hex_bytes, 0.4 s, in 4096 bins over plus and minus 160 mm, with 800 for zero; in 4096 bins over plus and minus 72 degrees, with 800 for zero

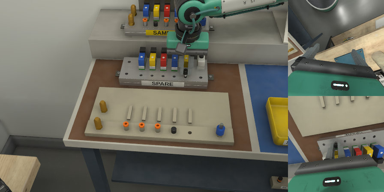R 95 592 677, 0 100 0, -99 0 11, 12. L -243 416 134, 0 100 0, -66 0 -75, 110. Base. Camera 636, -4 72 70, 100 5 0

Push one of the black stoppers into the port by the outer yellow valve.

8047F68AB800800800FFF800800800800800800000800800800
